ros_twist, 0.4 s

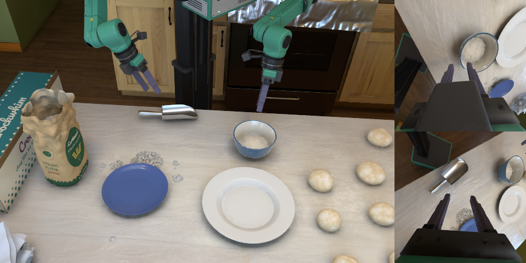R 192 -437 178, 24 33 -91, 95 14 29, 50. L 444 -181 131, 6 -26 -96, 63 -74 24, 32. Camera 1073 -993 966, -55 47 -69, 65 76 0

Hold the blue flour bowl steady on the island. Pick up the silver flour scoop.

right_twist: {linear: {x: -0.077, y: 0.026, z: -0.087}, angular: {x: 0.32, y: 0.12, z: -0.59}}
right_gripper: {position: 0.050}
left_twist: {linear: {x: 0.000, y: 0.000, z: 0.000}, angular: {x: 0.00, y: 0.00, z: 0.00}}
left_gripper: {position: 0.032}
